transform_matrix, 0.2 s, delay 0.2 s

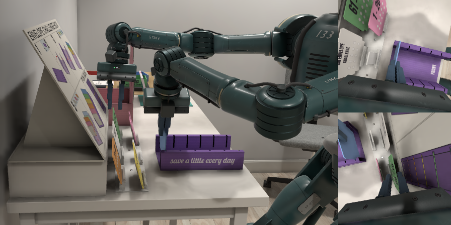R 629 -134 115, 5 27 -96, 100 0 5, 18. L 503 9 86, -1 -37 -93, -100 0 1, 2. Base. Camera 630 999 414, -13 -95 -27, -99 13 4
right matrix: -0.014 0.999 0.046 0.629 0.963 0.001 0.269 -0.134 0.268 0.048 -0.962 0.115; gripper: 0.018
left matrix: 0.003 -1.000 -0.006 0.503 -0.928 0.000 -0.372 0.009 0.372 0.006 -0.928 0.086; gripper: 0.002
base: 0.000 0.000 0.000

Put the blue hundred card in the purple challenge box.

right matrix: -0.014 0.999 0.046 0.612 0.963 0.001 0.268 -0.134 0.268 0.048 -0.962 0.091
left matrix: 0.004 -1.000 -0.005 0.504 -0.928 -0.002 -0.372 0.010 0.372 0.006 -0.928 0.068; gripper: 0.000
